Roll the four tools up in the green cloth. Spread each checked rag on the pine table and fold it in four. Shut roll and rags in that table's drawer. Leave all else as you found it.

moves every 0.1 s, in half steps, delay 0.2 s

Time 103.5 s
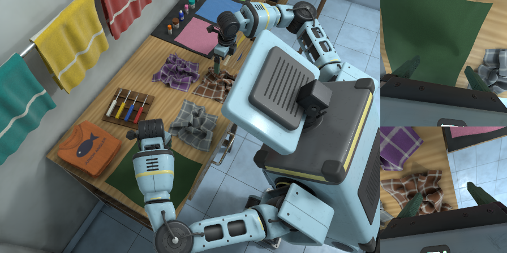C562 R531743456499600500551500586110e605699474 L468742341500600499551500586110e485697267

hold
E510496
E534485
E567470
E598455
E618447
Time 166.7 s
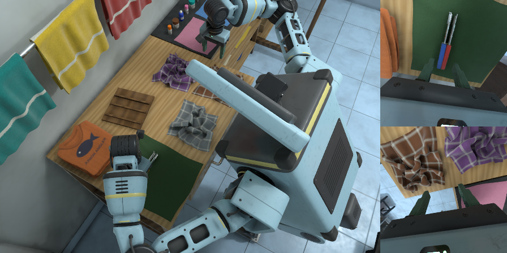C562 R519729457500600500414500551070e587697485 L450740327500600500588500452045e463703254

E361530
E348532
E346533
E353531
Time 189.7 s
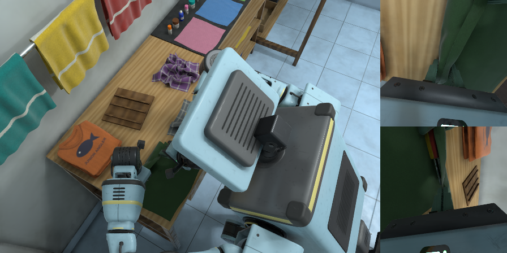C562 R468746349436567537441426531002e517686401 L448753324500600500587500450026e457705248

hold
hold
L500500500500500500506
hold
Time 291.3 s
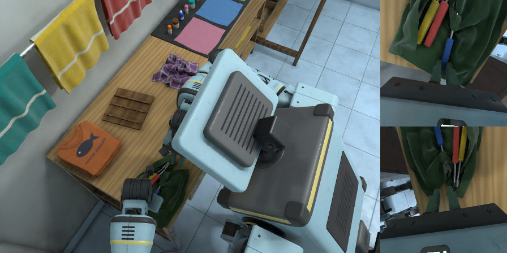C562 R482744338484595473411498546024e523708422 L460753302503600504591499458012e464704223

R491488489507500497504
R486494484507500497500
R485494481506500495504e483480466
R486496482508500494500
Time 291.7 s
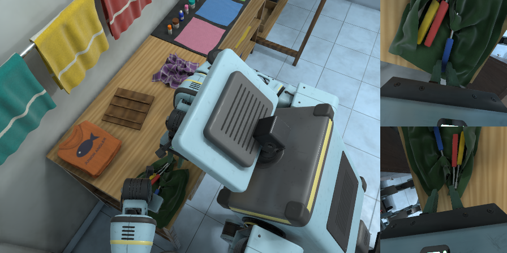C562 R480741335487597478411498546032e520704417 L460753302503600504591499458012e464704223

R490498487509500496500
hold
hold
L500500500
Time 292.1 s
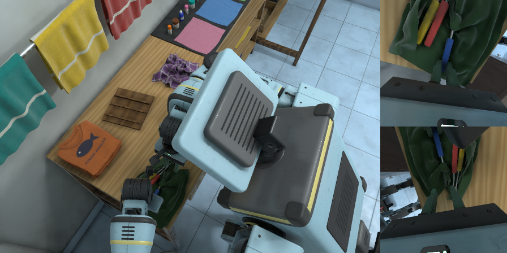C562 R478741333489598482411499546032e517701411 L460753302503600504591499458012e464704223

hold
hold
R503504497505500498500
R510508493510500493503
R515514489512500492500
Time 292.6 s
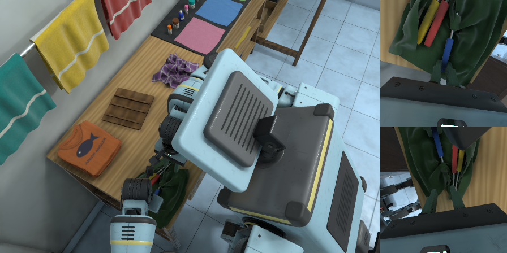C562 R478741333490598484411498546032e517701410 L460753302503600504591499458012e465704223

R517520488512500492500
R517524488512500492500
R511522491510500493500
R506522495509500496500
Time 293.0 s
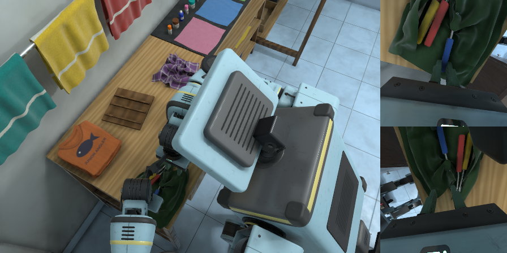C562 R481745331495600492411499546035e514700404 L460753302503600504591499458012e465704223

R501524497505500498500
R499524498504500498500
R499522498504500498500
R500518500504500498500
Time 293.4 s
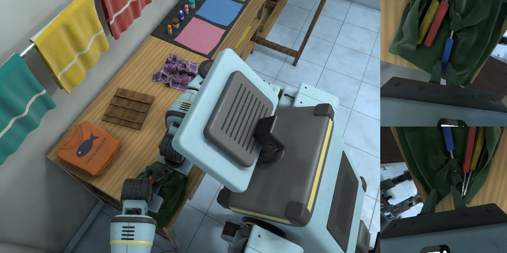C562 R482750330498600498411499546035e513702402 L460753302503600504591499458012e465704223

R500512500503500497500
R500506500
hold
R500502500500500500495
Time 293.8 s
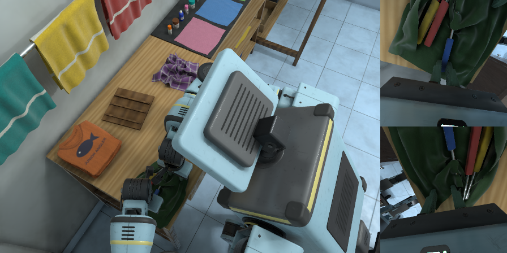C562 R482753330500600500411500546035e512703400 L460753302503600504591499458012e465704223

hold
hold
hold
hold
hold
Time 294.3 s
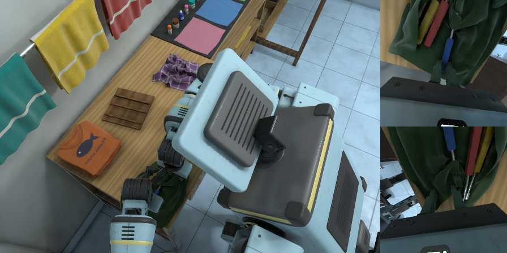C562 R482753330500600500411500546030e512703400 L460753302503600504591499458012e465704223

R500502500500500500494
hold
hold
hold
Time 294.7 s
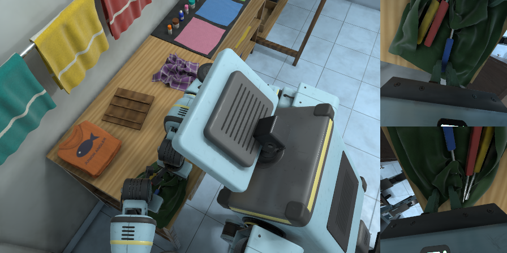C562 R482753330500600500411500546024e512703400 L460753302503600504591499458012e465704223

R500502500500500500494
hold
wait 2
R500502500500500500494
R498502501
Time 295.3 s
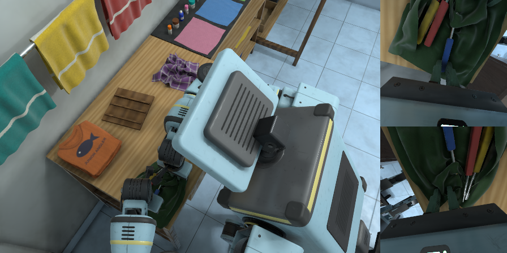C562 R482753330499600500411499546018e512703400 L460753302503600504591499458012e465704223

hold
hold
hold
hold
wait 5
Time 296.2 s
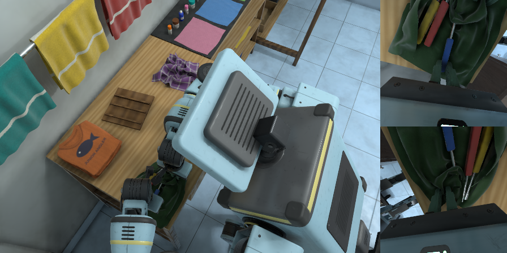C562 R482753330499600500411499546012e512703400 L460753302503600504591499458012e465704223

hold
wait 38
R500502500500500500496
hold
hold
